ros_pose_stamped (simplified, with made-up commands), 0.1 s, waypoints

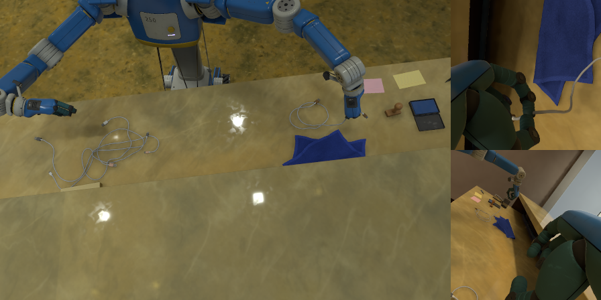R 609 -221 297, -14 46 -88, 7 89 45, 17, tips 17 24 107, 17 70 108, 6 43 74. L 478 793 216, -41 49 -77, -90 -7 44, 0, tips 17 -41 106, 24 -48 107, 7 -45 63. Base. Camera 1065 407 1226, -36 -7 -93, -9 100 -5
right_pose: {position: {x: 0.6087, y: -0.2213, z: 0.2974}, orientation: {x: -0.019, y: -0.969, z: -0.233, w: 0.078}}
right_gripper: {position: 0.0172}
right_thumb: {thumb_x: 0.0170, thumb_y: 0.0244, thumb_z: 0.1065}
right_index: {index_x: 0.0169, index_y: 0.0699, index_z: 0.1075}
right_middle: {middle_x: 0.0065, middle_y: 0.0431, middle_z: 0.0738}
left_pose: {position: {x: 0.4785, y: 0.7930, z: 0.2163}, orientation: {x: -0.646, y: 0.683, z: 0.340, w: 0.019}}
left_gripper: {position: 0.0000}
left_thumb: {thumb_x: 0.0172, thumb_y: -0.0405, thumb_z: 0.1060}
left_index: {index_x: 0.0236, index_y: -0.0484, index_z: 0.1067}
left_middle: {middle_x: 0.0067, middle_y: -0.0450, middle_z: 0.0627}
base: {forward: 0.0000, left: 0.0000, turn_left: 0.000}

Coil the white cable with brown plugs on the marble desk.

right_pose: {position: {x: 0.6089, y: -0.2219, z: 0.2969}, orientation: {x: -0.018, y: -0.970, z: -0.231, w: 0.078}}
right_gripper: {position: 0.0170}
right_thumb: {thumb_x: 0.0169, thumb_y: 0.0242, thumb_z: 0.1065}
right_index: {index_x: 0.0168, index_y: 0.0698, index_z: 0.1074}
right_middle: {middle_x: 0.0065, middle_y: 0.0432, middle_z: 0.0738}
left_pose: {position: {x: 0.4647, y: 0.7972, z: 0.2104}, orientation: {x: -0.677, y: 0.659, z: 0.329, w: 0.007}}
left_gripper: {position: 0.0005}
left_thumb: {thumb_x: 0.0188, thumb_y: -0.0464, thumb_z: 0.1028}
left_index: {index_x: 0.0213, index_y: -0.0437, index_z: 0.1038}
left_middle: {middle_x: 0.0067, middle_y: -0.0443, middle_z: 0.0628}
base: {forward: 0.0000, left: -0.0006, turn_left: 0.000}
